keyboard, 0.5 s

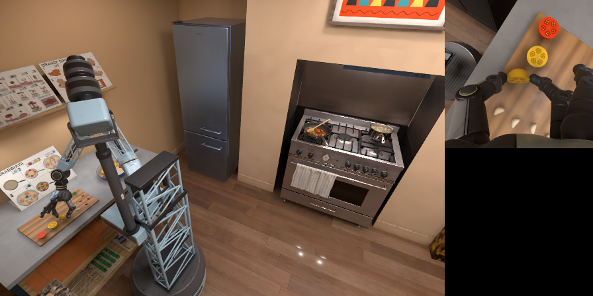R -1057 1220 975, -5 89 -45, -100 -7 -2, 44, tips 0 -36 176, 30 110 167, 0 32 178, -30 111 167. Base. Camera 1288, 0 57 82, 100 0 0

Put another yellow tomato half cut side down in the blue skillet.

> a4 f7 w5 k21 q21 l3 x14
